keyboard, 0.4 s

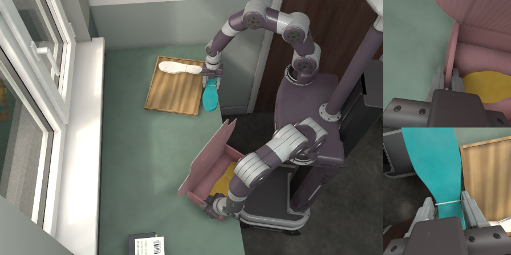R 102 1400 1106, -1 99 -14, -99 1 14, 55. L 63 1480 520, -43 84 32, 58 -1 81, 14. Base. Camera 1541, 0 85 52, 100 0 0

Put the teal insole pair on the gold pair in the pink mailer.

R> x10 L> a18 w19 q9 x2
